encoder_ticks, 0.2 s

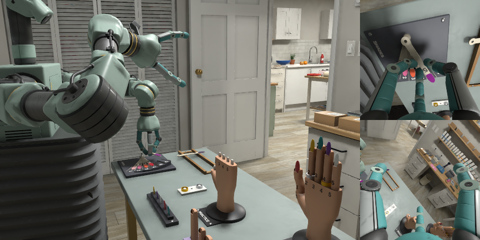R joints 89 58 -47 141 -136 81 -68, 461 -140 1179, 78 56 -29, 61 -78 14, 142, tips 0 -82 147, 71 41 147, -71 41 147. L joints 82 35 -87 122 -134 112 79, 407 129 821, 1 0 -100, 87 50 1, 14, tips 0 17 147, 11 -8 147, -11 -8 146. Torso joints 274. Base. Camera 295 -1040 1201, 20 96 -21, 98 -21 -3
3059,2710,1512,3654,499,2965,1272,142,0,-82,147,71,41,147,-71,41,147,2976,2452,1054,3431,522,3321,2950,14,0,17,147,11,-8,147,-11,-8,146,274,0,0,2048

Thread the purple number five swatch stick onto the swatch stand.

3059,2710,1511,3654,499,2965,1272,142,0,-82,147,71,41,147,-71,41,147,2966,2455,1049,3436,516,3314,2949,0,0,13,146,9,-5,146,-10,-6,146,274,0,0,2048
